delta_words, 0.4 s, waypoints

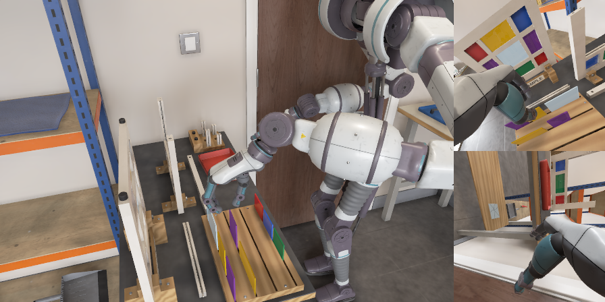R 160 794 1412, -45 69 57, -78 1 -63, 119, tips 21 -14 152, 30 130 154, 6 130 154. L -22 587 688, -7 100 3, 97 6 25, 31, tips 22 -32 153, 29 -84 155, 6 -84 155. Base. Camera 774, -2 53 85, 100 4 0

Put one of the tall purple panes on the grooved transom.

R right 0 tipaway 0t500500500i500500500m500500500 L right 5 down 52 near 125 tipnear 3 ccw 1 tipleft 1 close 1t500500500i500500500m500500500 B500500500
